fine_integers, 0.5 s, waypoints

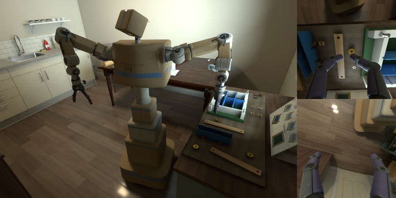R 296 -367 148, 0 0 -100, 0 100 0, 126, tips 0 -74 146, 0 74 147. L 148 559 111, 0 0 -100, -97 25 0, 18, tips 0 17 146, 0 -17 147. Base. Camera 1099 430 713, -82 -29 -49, -30 95 -6
29563,-36686,14798,-10,-31399,-1,12610,0,-7439,14612,0,7363,14674,14760,55890,11117,-19166,24824,23,1783,0,1734,14563,0,-1709,14654,0,0,0

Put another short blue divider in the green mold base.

29577,-36680,14784,-8,-31398,-3,12610,0,-7436,14613,0,7360,14675,22072,52475,9974,-19180,24836,29,1759,0,1724,14563,0,-1776,14660,-2,0,3
